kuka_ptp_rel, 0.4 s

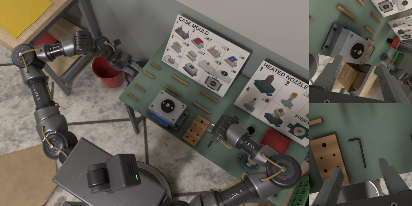R joints 115 38 -115 125 -71 -1 1, 486 -260 144, 20 -2 -98, -11 -99 -1, 60. L joints 110 57 -96 112 -50 25 -6, 527 213 277, 18 -68 -71, 18 -69 71, 60. Torso joints 706. Base. Camera 82 -179 1347, 30 20 -93, 51 -86 -2

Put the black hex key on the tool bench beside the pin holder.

END
